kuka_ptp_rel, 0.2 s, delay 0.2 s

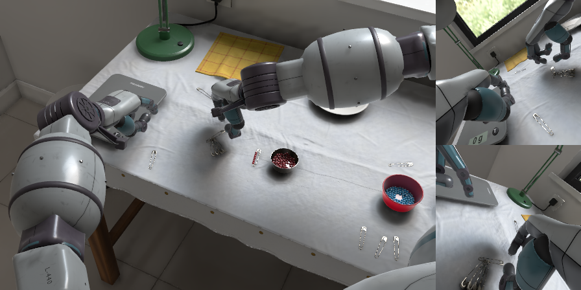R joints 9 93 10 115 44 -64 84, 648 -600 21, 4 -4 -100, 75 -66 5, 8, tips 24 38 133, 26 78 135, 9 54 93. L joints 114 -14 -84 43 106 -45 -41, 814 -450 48, 3 -23 -97, -10 97 -23, 0, tips 44 -95 117, 40 -136 150, 8 -50 80. Torso joints 289. Camera 283 187 877, 30 -61 -73, -89 -45 1

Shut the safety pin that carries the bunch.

R: PTP_REL {A1 -0.03, A2 -0.76, A3 -0.21, A4 -0.70, A5 0.63, A6 2.27, A7 -3.62}
R: GRIP(7.7)
R: SET_thumb({thumb_x 0.1, thumb_y -1.4, thumb_z 1.0})
R: SET_middle({middle_x 0.0, middle_y -1.0, middle_z 1.1})
L: PTP_REL {A1 0.02, A2 0.02, A3 0.01, A4 0.04, A5 -0.06, A6 -0.03, A7 0.04}
